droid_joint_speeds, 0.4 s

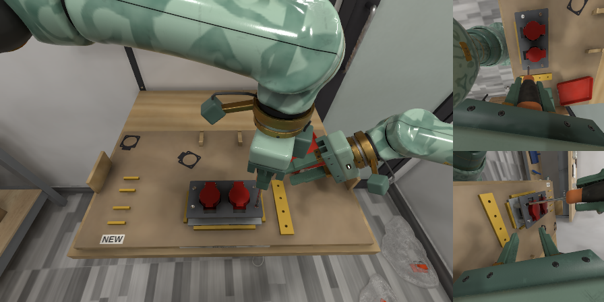R joints 80 67 -89 119 138 -49 38, 401 -141 122, -1 82 -57, -1 57 82, 42. L joints 118 1 -97 103 137 -95 19, 350 -66 202, 1 0 -100, 95 -32 1, 29. Torso joints 317. Base. Head 0 50. Camera 151 0 498, 64 0 -77, 0 -100 0

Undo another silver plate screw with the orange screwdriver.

[0.00, 0.00, 0.00, 0.00, 0.00, 0.00, 0.00, 0.62, 0.47, -0.10, -0.41, 0.03, 0.16, 0.60, 1.81, 1.00, 0.000, 0.000, 0.000, 0.000, 0.00, 0.00]
